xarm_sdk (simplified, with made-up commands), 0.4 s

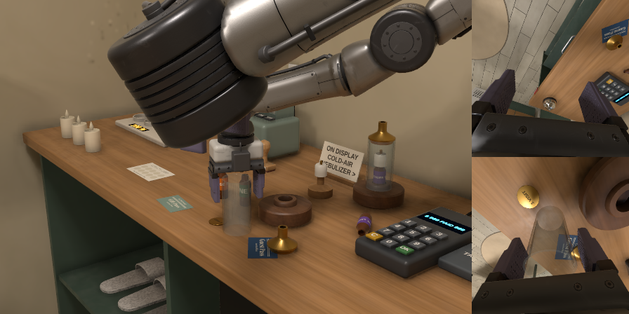R 628 -126 982, 0 0 -100, -68 -73 0, 74. L 487 138 1186, 0 0 -100, 0 -100 0, 94. Base. Camera 11 806 1420, 52 -79 -31, -84 -55 -1
right.set_servo_cartesian([628.4, -126.3, 982.4, 179.9, -0.1, -43.2])
right.set_gripper_position(667)
left.set_servo_cartesian([487.0, 137.6, 1186.1, -180.0, 0.0, 0.0])
left.set_gripper_position(850)
base.move(0.0, 0.0, 0.0)

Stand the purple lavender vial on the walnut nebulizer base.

right.set_servo_cartesian([628.6, -126.3, 1010.6, 179.9, -0.1, -43.2])
right.set_gripper_position(359)
left.set_servo_cartesian([487.1, 137.6, 1186.2, -180.0, 0.0, 0.0])
base.move(0.1, -0.1, 0.0)
